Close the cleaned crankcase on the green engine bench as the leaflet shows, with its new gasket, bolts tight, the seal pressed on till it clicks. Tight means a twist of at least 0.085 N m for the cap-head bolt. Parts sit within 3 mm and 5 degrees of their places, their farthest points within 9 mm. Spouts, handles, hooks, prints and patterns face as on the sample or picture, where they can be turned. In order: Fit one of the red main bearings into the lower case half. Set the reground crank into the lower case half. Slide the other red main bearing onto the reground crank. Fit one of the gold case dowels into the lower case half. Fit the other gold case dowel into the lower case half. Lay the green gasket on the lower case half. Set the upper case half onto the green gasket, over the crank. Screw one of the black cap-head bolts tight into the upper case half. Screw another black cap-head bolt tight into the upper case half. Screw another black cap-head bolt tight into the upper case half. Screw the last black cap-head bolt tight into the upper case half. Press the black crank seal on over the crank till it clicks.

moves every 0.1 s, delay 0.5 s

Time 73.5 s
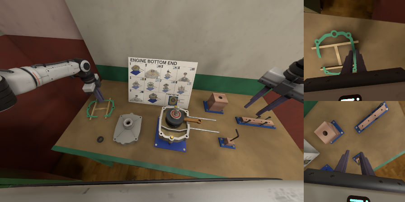C550 R611592315500600500556500417037e636531245 L415634365500600500492500600011e400542295

L500493500
L501485500
L503474499500499500500
L506465496499497500500e493477496
L515460491500494500500
L523460487500491500500
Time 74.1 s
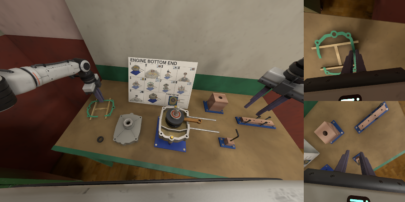C550 R611592315500600500556500417037e636531245 L415634365500600500492500600009e400542295

L529463484499489500500
L532465482499488500500
L534467481499487500500e500480497
L535469480499486500500e503479498
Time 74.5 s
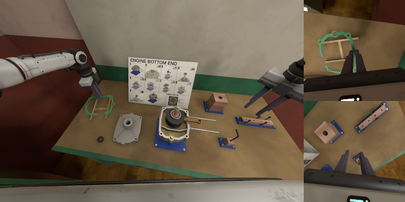C550 R611592315500600500556500417037e636531245 L416623364500600500490500599009e397536294

L536471479499486500500e506480500
L537472480500485500500
L537474479500485499500
L538475479499485499500
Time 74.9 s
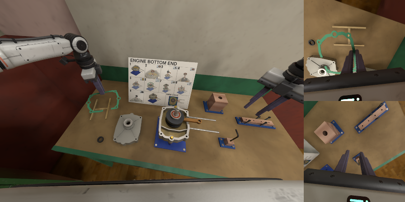C550 R611592315500600500556500417037e636531245 L430604356500600500472499596009e394526291

L539476478499485500500
L540477478499485500500e517481504
L539478478499484499500e519481504
L540479478500484499500e521482504
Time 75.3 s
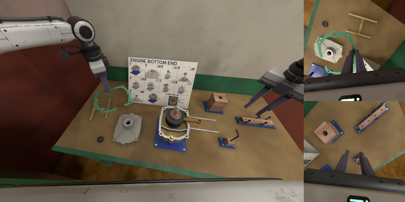C550 R611592315500600500556500417037e636531245 L446591347499600501451499587009e396517291

L541481477500484500500
L541482477500483500500
L541485476499483499500
L542487476499483499500e530484502
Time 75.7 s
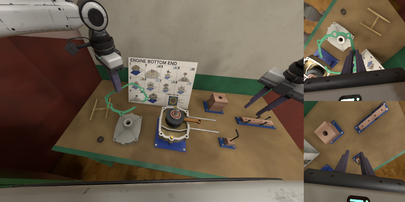C550 R611592315500600500556500417037e636531245 L462582338499600500435499576009e402510292

L543491476500483500500e534484501
L544496476500483500500e534487501
L541505477500484499500e533493502
L535516480500486499500e530499503
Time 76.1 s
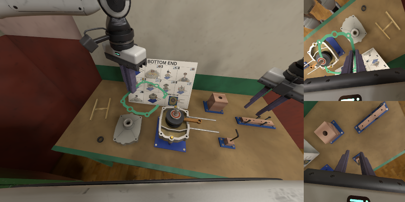C550 R611592315500600500556500417037e635531245 L479573328499600501418499557009e413502294

L524530487500491499500e521507506
L512541494500495499500e512514509
L504543498e506517509
L501539499e504517508
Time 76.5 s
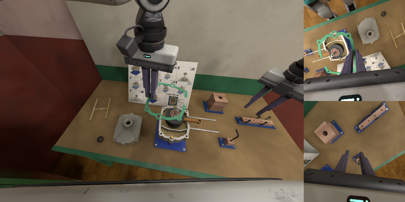C550 R611592315500600500556500417037e635531245 L501569315499600500405499530009e427495295

L500528500e503513506
L499518500e501509504
L499509500e501503501
hold
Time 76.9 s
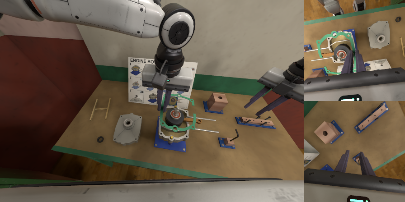C550 R611592315500600500556500417037e635531245 L510584310499600500402499518009e438498297

hold
hold
L500505500
L501510499
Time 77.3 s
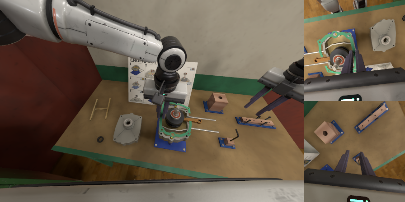C550 R611592315500600500556500417037e636531245 L510595310500600500402500518009e439503300

L501512499
L500512500
L500511500
L500509500
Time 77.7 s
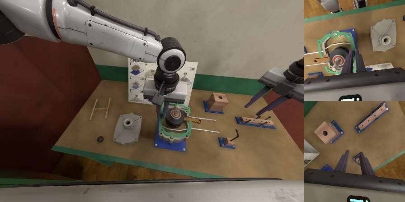C550 R611592315500600500556500417037e636531245 L510595310500600500402500518009e439503300

L500508500
L500506500
L500503500
L500501500
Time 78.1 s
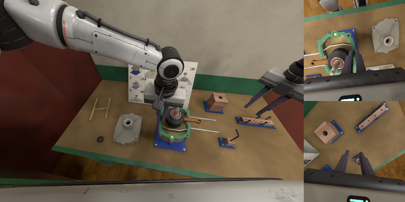C550 R611592315500600500556500417037e636531245 L510600310500600500402500518009e440506301

hold
hold
L500500500499499500509
hold
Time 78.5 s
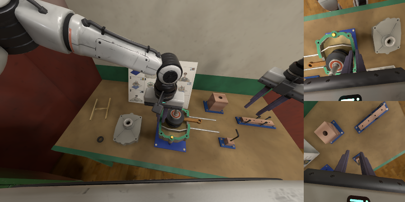C550 R611592315500600500556500417037e636531245 L510604310500600500402500518009e441508301

L500500500500500500500
hold
L500495500
L500486500
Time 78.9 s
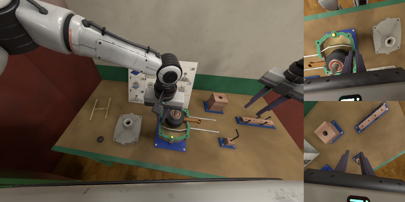C550 R611592315500600500556500417037e636531245 L510604310500600500402500518009e441508302

L500473500
L500459500e495478491
L498450501500502500500
L495448501500505500500
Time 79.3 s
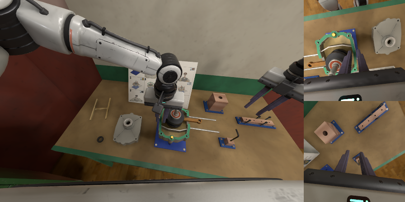C550 R611592315500600500556500417037e636531245 L510604310500600500402500518018e441508302

L487459502500512500500
L477478504500523501500
L467500506499533501540e469508500
L459520508499540500540e461518502
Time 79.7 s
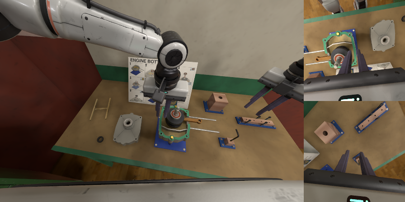C550 R611592315500600500556500417037e636531245 L510592310500600500402500518018e439502299

L456534507500543500540e459526502
L457542507500542501540e462529500
L460546507500540501540e467531499
L464547506500537500530e470529497
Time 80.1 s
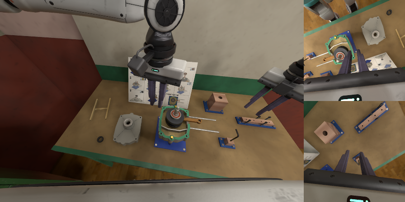C550 R611592315500600500556500417037e635531245 L502575311500600500410500544018e431497296

L468547505500532500500e475527496
L472546504500527501500e482526497
L480538503501520501500e489520498
L489527502501512500500e494514499
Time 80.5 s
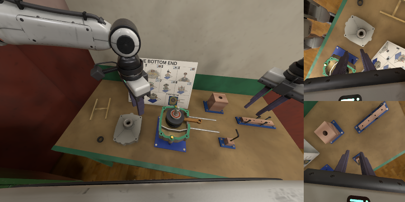C550 R611592315500600500556500417037e636531245 L483590315500600500454500589052e414507297

L495515501500505500500e498507500
L499506501500501500500
hold
hold
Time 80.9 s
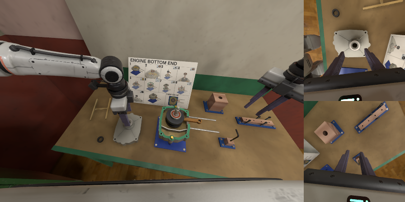C550 R611592315500600500556500417037e636531245 L470611317500600499498501600071e402520296

hold
L500507500
L500515500
L499518500
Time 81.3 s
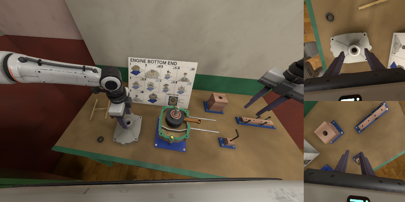C550 R611592315500600500556500417037e636531245 L468617317500600500506500600071e401524295

L499515500
L500510500
L500506500
hold
hold
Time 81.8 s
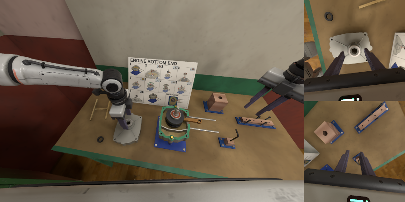C550 R611592315500600500556500417037e636531245 L468620317500600500506500600071e401526296

L500500500500500500460
L500500500500500500460
L500500500500500500460
hold
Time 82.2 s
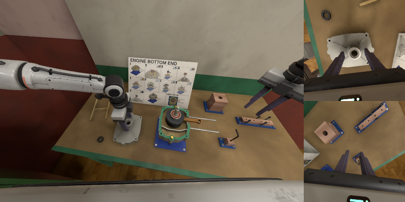C550 R611592315500600500556500417037e636531245 L468625317500600500506500600071e402529296

L500500500500500500460
L500500500500500500490
L500500500500500500490
L500500500500500500490
hold
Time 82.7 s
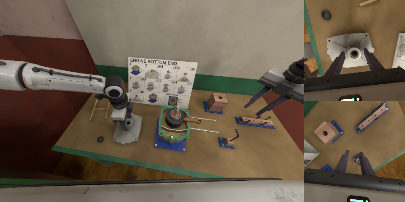C550 R611592315500600500556500417037e636531245 L468626317500600500506500600057e402529296

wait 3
L500491500
L501480500
L503464501e497479496
L505450500e498473495
L510443499e503472496
L517443499500501500500e510473499
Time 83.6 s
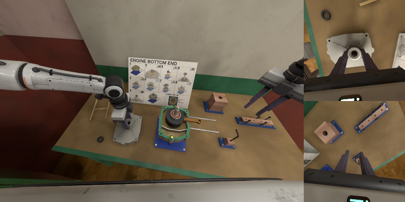C550 R611592315500600500556500417037e636531245 L468625317500600500506500600048e402529296

L525446498500502500500e517474502
L531448498e523475504
L536452498500502500500e530476505
L540456498e535478505
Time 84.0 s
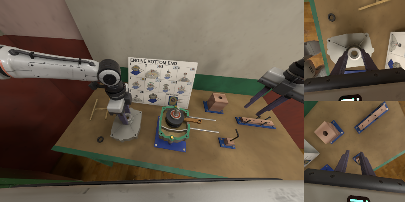C550 R611592315500600500556500417037e636531245 L469611317500600500506500600048e401521295

L545461497501502499500e539481505
L548465496501503499500e543483504
L551471496500503500500e548486503
L553477496500503500500e552491501
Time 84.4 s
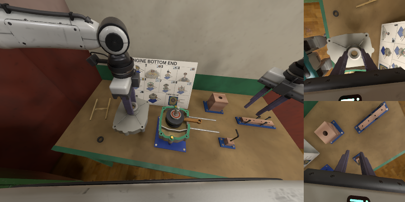C550 R611592315500600500556500417037e636531245 L481585316500600500508500600048e408510295

L553487496e551496499
L549498496501502499500e545501498
L534513498e531508501
L518526499500501499500e516513504
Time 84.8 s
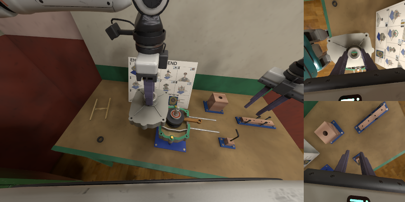C550 R611592315500600500556500417037e636531245 L501568315500600500512500599048e425501297

L506536500e505515506
L501540500e501519508
L499532500e501515506
L499520500e501508503
